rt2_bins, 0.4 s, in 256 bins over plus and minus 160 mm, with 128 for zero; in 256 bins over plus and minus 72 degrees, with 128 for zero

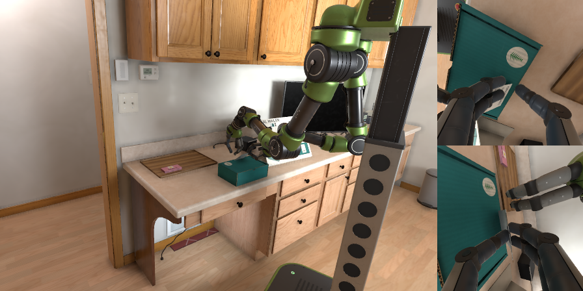R 485 -134 908, 91 -8 -40, 38 -19 90, 0, tips 0 -8 144, 12 4 146, -12 6 146. L 568 -94 905, 0 -10 -100, 100 1 0, 15, tips 0 16 146, 12 -15 147, -12 -16 147. Base. Camera -102 1164 1413, 49 -81 -32, -84 -54 5

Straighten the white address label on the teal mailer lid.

0 121 131 115 128 128 128 255 128 128 128 128 128 128 128 128 128 118 99 115 129 128 129 225 128 128 128 128 128 128 128 128 128 128 128 128
